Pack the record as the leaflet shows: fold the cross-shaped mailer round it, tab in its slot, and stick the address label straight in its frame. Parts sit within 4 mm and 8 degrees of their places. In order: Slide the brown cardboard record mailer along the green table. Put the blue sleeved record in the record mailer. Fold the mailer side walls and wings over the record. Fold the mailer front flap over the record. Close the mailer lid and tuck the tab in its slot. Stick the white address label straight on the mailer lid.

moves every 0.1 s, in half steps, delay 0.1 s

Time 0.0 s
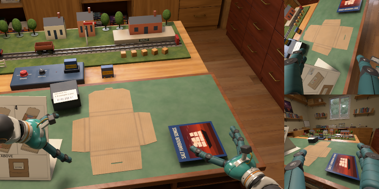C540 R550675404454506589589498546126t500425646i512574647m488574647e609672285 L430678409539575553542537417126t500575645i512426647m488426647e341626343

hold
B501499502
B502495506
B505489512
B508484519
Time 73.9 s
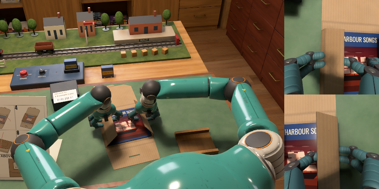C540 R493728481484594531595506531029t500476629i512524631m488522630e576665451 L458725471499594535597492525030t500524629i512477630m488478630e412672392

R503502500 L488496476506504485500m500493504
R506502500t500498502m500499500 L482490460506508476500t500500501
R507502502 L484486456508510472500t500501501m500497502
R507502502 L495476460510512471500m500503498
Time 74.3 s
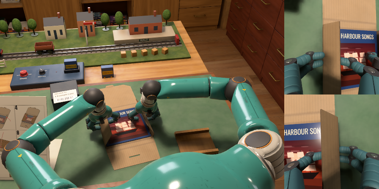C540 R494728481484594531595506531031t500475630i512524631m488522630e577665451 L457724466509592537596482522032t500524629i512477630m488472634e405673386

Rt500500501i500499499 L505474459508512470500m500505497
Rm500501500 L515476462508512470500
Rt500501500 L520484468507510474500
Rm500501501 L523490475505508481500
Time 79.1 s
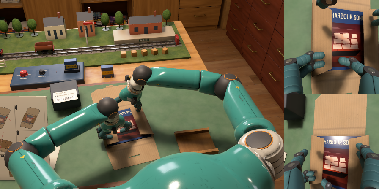C540 R473715482465591524589525537126t500429646i512570647m488573646e568662452 L469725455505593536596486524031t500525630i512477630m488477630e408675388

R501514504504504489500m500497500 L490500498502500496500
R503510503504504492500 L490500498
R503510503502504493500 L489502496500502497500
R505508503500502494500 L489502496500502497500m500496502
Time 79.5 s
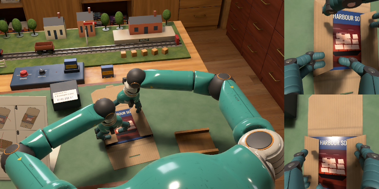C540 R473717483474592528592516535123t500429646i512570647m488568647e562661451 L467724455506593537596484523030t500525630i512477630m488478630e406676386

R505506503502502496500m500502500 L489502496500500497500
Rm500504499 L493502498500500497500
Lm500495503
Rm500505499 Lm500494503
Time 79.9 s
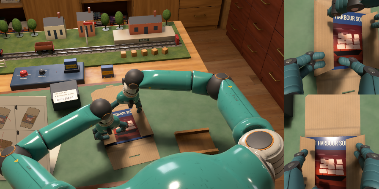C540 R474718483477593529593513534123t500429646i512570647m488567647e561661451 L466724454508592537596482523030t500525630i512477630m488478630e404675384

hold
Rm500505499
Lm500494503
hold
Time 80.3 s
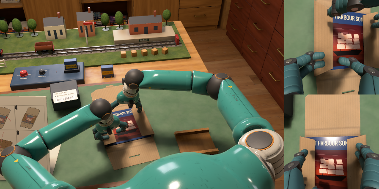C540 R474718483477593529593513534124t500429646i512570647m488570647e561661451 L466724454508592537596482523030t500525630i512477630m488478630e404676384

Rm500503499 Lm500493503
Lm500493502
hold
Rm500502499
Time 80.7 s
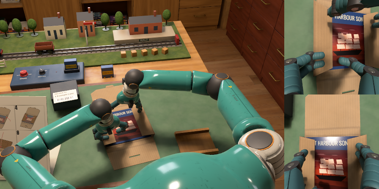C540 R474718483477593529593513534125t500429646i512570647m488571647e561661451 L466724454508592537596482523031t500525630i512477630m488476631e404675384

hold
hold
hold
R500502500500500500500t500497500i500503500m500504500 L496504501m500496502
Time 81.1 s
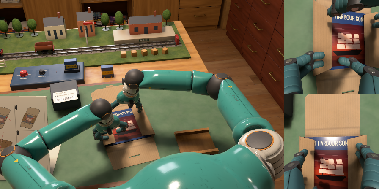C540 R474718483477593529593513534125t500429646i512570647m488571646e561661451 L466724454508592537596482523032t500525630i512477630m488475631e404676384

Rt500496500i500504500m500505500 L492504499
R498502501499502498500m500505500 Lm500496502
R498504501t500499500m500504499 Lm500496501
R497506500500502497500 L500502503m500497501
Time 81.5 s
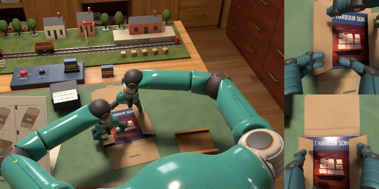C540 R474718483479593529594511533126t500425646i512574647m488576646e560661451 L465724454508592537596482523032t500525630i512477630m488476631e403675383

R494506500502502493500 L503502503
R492506499502502493500m500499500 L505502503
R490506501502504493500 L505502503
R493506501502504493500m500497501 Lm500498501
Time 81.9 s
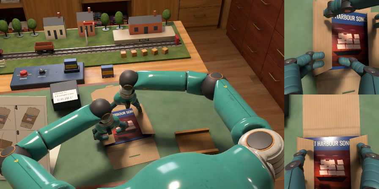C540 R473719483484594531595506532126t500425646i512574647m488578645e556660451 L466724454508592537596482523032t500525630i512477630m488475631e404676384

R496508501502504493500
R496510501502502493500m500496502 Lm500499501
R496510501502502493500
R497508503503504495500m500496502
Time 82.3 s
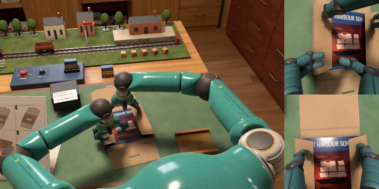C540 R472720483491594533596499530126t500425646i512574647m488577646e551660450 L466724454508592537596482523032t500525630i512477630m488475631e404676384

R497508503503504495500m500495502 L500498500m500499501
R498508501 L500480500
R498508501 L503460497500494497500
R500510500m500495501 L508452485495478491500m500501500
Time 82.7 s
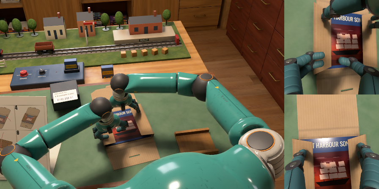C540 R471721484494594535596495528126t500425645i512574647m488575646e548660449 L466721454508592538596482523032t500525630i512477630m488475632e404675384

R500512500 L514456470489460483500m500502499
Rm500496501 L519462463486450480500
L520468462485446482500
L519476461483444483500
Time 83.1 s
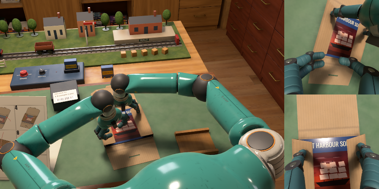C540 R471721483494594535596496527126t500424645i512574647m488573646e548660449 L469712447509594532581474553031t500525630i512477630m488476631e404672386

Rt500501500 L519482461484442484500
L519492461484442487500
L522502461485442489500e509490514
L520510462485440492500e504472515
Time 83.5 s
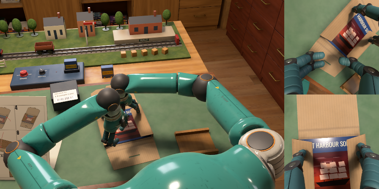C540 R471721483494594535596496527126t500424645i512574647m488573646e548660449 L474709437507597524547476585031t500525630i512477630m488477631e407674388

Rt500502501m500498502 L519518463486440493500e507480512
L519528463488440495500e510490512
R501510502 L518534462487440497500e513496513
L520538462489440499500e517498514
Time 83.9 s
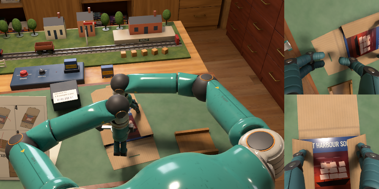C540 R471721483494594535596496527126t500425645i512574647m488574647e548660449 L478713429501599516503483599031t500525630i512477630m488477631e409670391

Rm500497501 L519538466490444501500e517498514
L512526480493464501500e509502508
L503508495
Rm500497500
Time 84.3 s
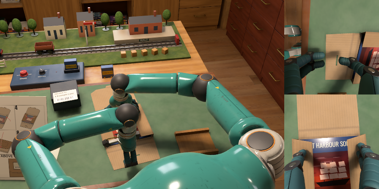C540 R471721484494594535596496527126t500424645i512574647m488574647e548660449 L481719422496599510471489595031t500525630i512477630m488477631e412670394

hold
hold
Rt500503502
hold
R500510500500500497500 L497502503
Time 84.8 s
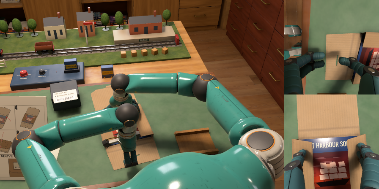C540 R471721484494594534596496527126t500424645i512574647m488574646e548660449 L481719422496599510471489595031t500525630i512477630m488477631e413670394

Rt500503501
Rm500497502
hold
R501510502t500503501
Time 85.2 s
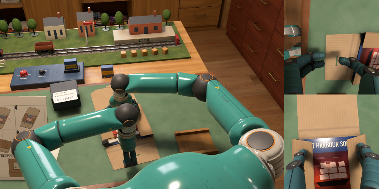C540 R471721483494594535596496527126t500425646i512574647m488574646e548660449 L481720423496599510471489595031t500525630i512477630m488477631e412670393

hold
hold
L498524501
L497548500
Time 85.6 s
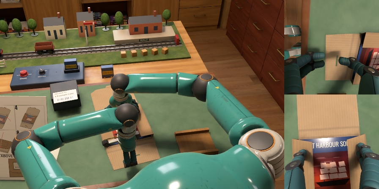C540 R471721483494594535596496527126t500424646i512574647m488574647e548660449 L481720423496599510471489595031t500525630i512477630m488477631e412670393

L497550500
Rt500504501 L497540500
L497530500
Rm500497501 L498520501
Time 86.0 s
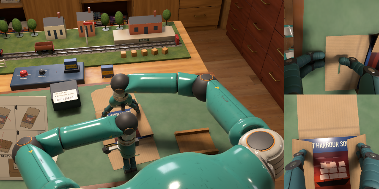C540 R471721483494594535596496527126t500425645i512574647m488574647e548660449 L480729422496599510471490595031t500525630i512477630m488477631e412675391

L500514503i500500501m500499501
Li500499502
Rm500498500 Li500499503m500498503
hold
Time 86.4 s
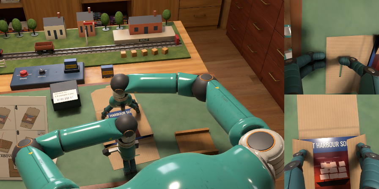C540 R471721483494594535596496527126t500425645i512574647m488574647e548660449 L481731422497599510472490595030t500525630i512477629m488478628e412676391

Li500498504m500497504
L496506508
L496502514
L494504515m500497503
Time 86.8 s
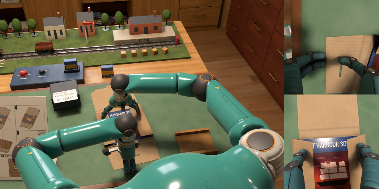C540 R471721483494594535596496527126t500425645i512574647m488574646e548660449 L481730422497600509472490595031t500525630i512477630m488477630e412676391

R501510502m500498501 L494506515
L495506512m500499502
L495506512m500500502
L495500512i500502501m500502501
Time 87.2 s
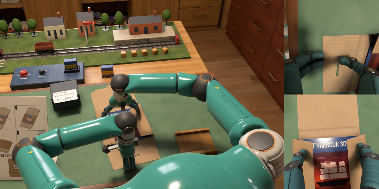C540 R471721483494594535596496527126t500425645i512574647m488574646e548660449 L480730424497600509472490595034t500525630i512474632m488474632e412675392

L495494509i500503501
Rt500503502 L496488508506498500500i500505499m500504500
Rm500498502 L498480507510500502500i500506498m500505499
L496472508514500504500i500507497m500506498
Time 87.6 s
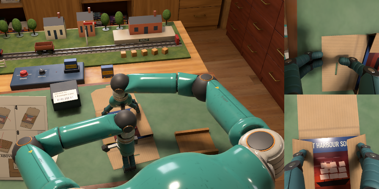C540 R471721484494594535596496527126t500425645i512574647m488574646e548660449 L480728425497599510471489595036t500525630i512472634m488472633e412674392

Rm500498501 L496466511518498503500i500508497m500507497
L494464515524498501500i500508496m500508497
L493464519530498498500i500508496m500507497
Rt500502500 L491466521533498496500m500507497
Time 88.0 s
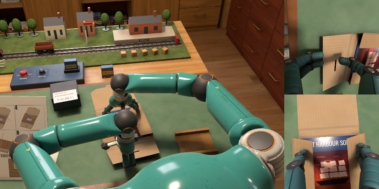C540 R471721484494593535596496527126t500426646i512574647m488573647e548660449 L479722426495597523471477593033t500525630i512475632m488474632e411671392

Rt500501500 L491470523534498497500m500506497
Rm500501500 L489474527536496496500
L489476530536496496500
Rt500499500 L488482529533496496500m500498501e482500484
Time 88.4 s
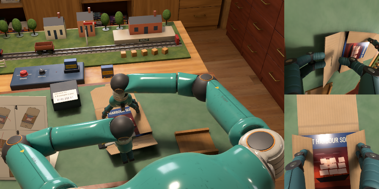C540 R471721484494593535596496527126t500427646i512574647m488573647e548660449 L478715431497589546469455584029t500525630i512477629m488480629e406670389

L488490529532494494500i500503502m500496502e483506483
Rt500499499m500500499 L488498529525496492500i500501503
Rt500499499 L488504529514498491500i500499505m500496502
L485512528494502487500i500496506
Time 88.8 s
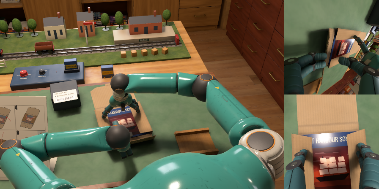C540 R471721484494593535596496527126t500426646i512574647m488574647e548660449 L476711436499577564464440571026t500525630i512483626m488480629e403671385

L481516527475508482500t500494500i500498507m500504500
Rt500499500 L482516523466512479500t500493500i500497504
L487508513466514479500m500506500
L489506509470512480500t500495500i500500499m500499500
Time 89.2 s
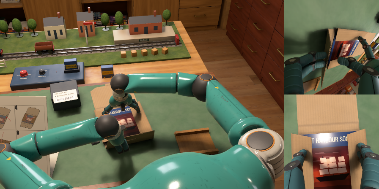C540 R471721484494594535596496527126t500425645i512574647m488575646e548660449 L474713441511584552461455580023t500520630i512481631m488479631e398669380

Rm500498501 L491506508475510482500e491486492
L493506504477510485500
L493506504477512485500t500497500
L494506502476512484500
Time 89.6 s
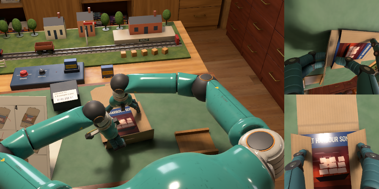C540 R471721484494594535596496527126t500425645i512574647m488575646e548660449 L472715441527591533464478591020t500516630i512481631m488478631e396667378

L497506500477510485500t500497500
L499504498485506492500t500497500
Rm500498502 L500502497495502497500
hold
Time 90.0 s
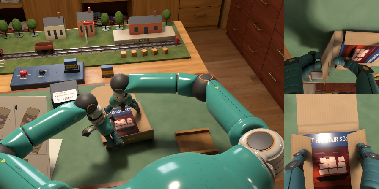C540 R471721484494594535596496527126t500425645i512574647m488575646e548660449 L472716441537591517469495595017t500513630i512480631m488478631e396667379

L500500497499500498500t500498500
Rm500497501 L500500497499502498500
L500500497499502498500t500498500
L500500497t500498500
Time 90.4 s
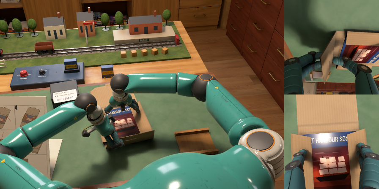C540 R471721484495594535596496527126t500425645i512574647m488574647e548660449 L472716440538591516470497595014t500510630i512481631m488477631e396668378

L500500497499500498500t500498500
L502502499t500498500
L502502499499500498500t500498500
Rt500501500
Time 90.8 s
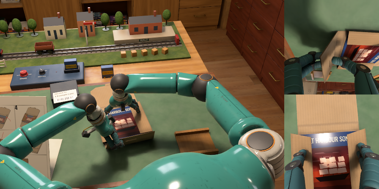C540 R471721484495594535596496527126t500425645i512574647m488574647e548660449 L472716439539591515470497595012t500508630i512481631m488477631e396668378

Lt500498500
Rm500497500 Lt500503499m500501499
Lt500498497i500504498m500505498
Lt500492493i500510496m500511495
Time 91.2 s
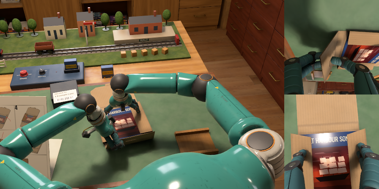C540 R471721484494594535596496527126t500425645i512574647m488574647e548660449 L472716439540591515470498595011t500507630i512481631m488477631e396668378

Lt500485488i500515492m500516492
Lt500487490i500513493m500514493
Lt500490493i500510495m500511495
R500508500499498498500 L498500501t500488492i500511494m500512494
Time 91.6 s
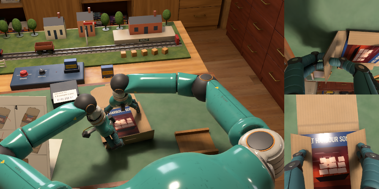C540 R471721484494594535596496527126t500424645i512574647m488574646e548660449 L472716439540591515470498595000t500503625i512487628m488484629e396668378

R500508500493498498500m500497502 L497500503
R500508500489498496500 L497500505497502500500t500487492i500512494m500513494
R498508501486500496500 L496500508t500487491i500513494
R498508501483500496500t500502501m500498501 L496498508
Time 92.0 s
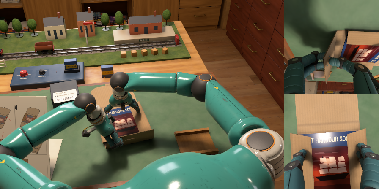C540 R471722484495595531596496527126t500424645i512574647m488574647e547660449 L472716440540591514471498596000t500502626i512487628m488484629e396668379

R498508501483498496500 L496498508t500487490i500514493m500514493
R498508501483498496500 L496498511
R498508501483500496500 L495496512
R500508500486500496500 L493496514496502498500
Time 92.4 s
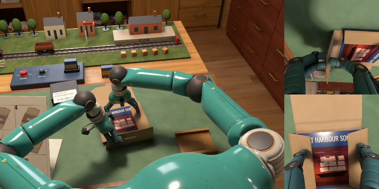C540 R471722484498598519596497528126t500425645i512574647m488574647e542660447 L471716442540591514471498596000t500502626i512487629m488486629e397668380

R500506500489498496500 L494494515489504496500t500486489i500515492m500512494
R500506500490498498500 L496492517482508494500
Rm500499501 L495490519479510494500
L494490521478510495500
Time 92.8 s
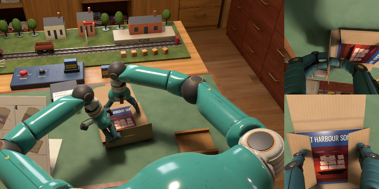C540 R471722484500600510596497528126t500425645i512574647m488573647e538660446 L470714445542591505474507596000t500501627i512487630m488487629e400667383

L495492519478510495500
Rm500499500 L497494521479512494500
Rt500502501 L496494524479512494500
L495496525481512495500t500485487i500517490
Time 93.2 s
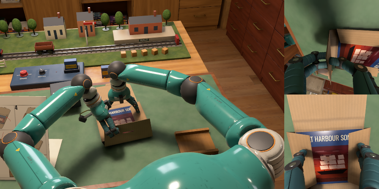C540 R471722484500600509596497528126t500426646i512574647m488574647e538660445 L469713448545588486482524595000t500501627i512486630m488488629e407666390

L495496522483510496500
L497498521485508494500
L497498521488508495500
L497500518492506496500i500519488m500510494
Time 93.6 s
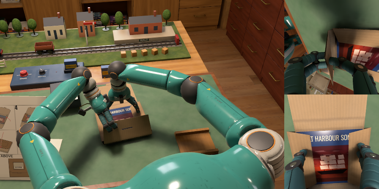C540 R471722484500600509596498528126t500426646i512574647m488574647e538660446 L468712452547583471489538592000t500501627i512485631m488488629e417665398

L497498518
L497500515
hold
L501498504
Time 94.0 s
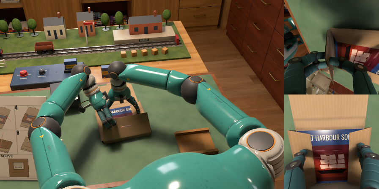C540 R471722484500600509596498528126t500427646i512574647m488574647e538660446 L467713455548581466491543590000t500501628i512485631m488488630e424664402

R500508497
Rt500501500
Rt500500499 L502498506504502499500t500490492i500512493m500506497
Rt500499500m500498501 L501500510511502501500t500498499i500503499m500501500
Rt500499500 L499500514515500503500t500501500i500499500m500499500
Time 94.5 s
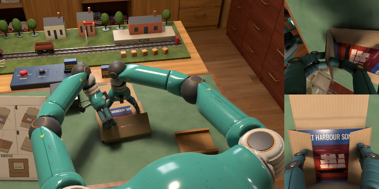C540 R471722484500600509596498528126t500427646i512574647m488574646e538660446 L467713456548581467491542590000t500501628i512485631m488488630e424664402

Rt500500501 L499500514515500503500t500503500i500498500m500497500
L499500514519498505500t500501499i500501499m500499499
Rm500498500 L495500509528490508500t500501499i500500499m500498499
L494500502535484510500t500509500i500496499m500493500
